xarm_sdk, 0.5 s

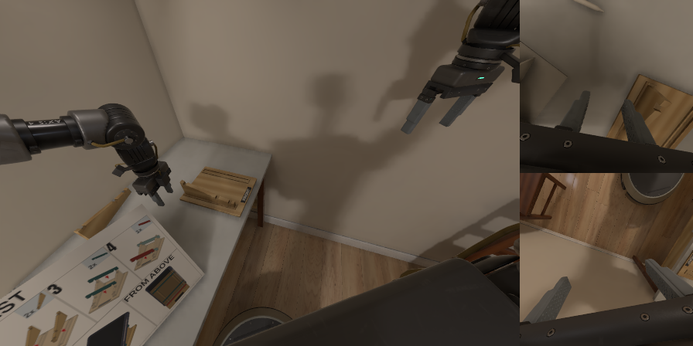R 376 -510 418, 0 0 -100, 0 100 0, 110. L 580 196 135, 0 0 -100, 91 -42 0, 48. Base. Camera 128 -23 628, 68 -19 -71, -28 -96 0
right.set_servo_cartesian([375.9, -510.0, 418.3, 179.9, 0.0, 180.0])
right.set_gripper_position(850)
left.set_servo_cartesian([579.9, 196.2, 135.4, -180.0, -0.2, 64.9])
left.set_gripper_position(368)
base.move(0.0, 0.0, 0.0)

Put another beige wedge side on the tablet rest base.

right.set_servo_cartesian([375.8, -509.7, 418.5, 180.0, 0.0, 180.0])
left.set_servo_cartesian([538.2, 324.6, 137.1, -180.0, -0.1, 72.1])
left.set_gripper_position(399)
